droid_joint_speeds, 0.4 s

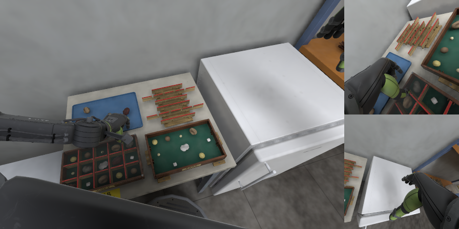R joints 95 58 -59 112 -105 98 -131, 471 -259 443, 0 0 -100, 100 0 0, 96, tips 15 -12 123, 21 106 124, 4 106 125, -13 107 122, -28 104 102. L joints 65 72 -111 131 7 -57 93, 352 261 67, 2 -1 -100, -100 0 -2, 32, tips 15 -14 124, 15 -79 126, 6 -43 74, -10 -40 66, -21 -39 60. Torso joints 462. Base. Head 12 56. Camera 92 15 658, 54 11 -83, 20 -98 0

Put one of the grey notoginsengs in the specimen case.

[-0.01, 0.00, 0.00, 0.01, 0.00, -0.01, 0.00, 0.00, 0.000, 0.000, 0.000, 0.000, 0.000, 0.000, 0.000, 0.000, 0.000, 0.000, 0.000, 0.000, 0.000, 0.000, 0.000, -0.03, 0.11, 0.10, -0.20, 0.17, -0.14, 0.36, 0.67, 0.000, 0.000, 0.000, 0.000, 0.000, 0.000, 0.000, 0.000, 0.000, 0.000, 0.000, 0.000, 0.000, 0.000, 0.000, 0.003, 0.000, 0.000, 0.000, 0.00, 0.00]
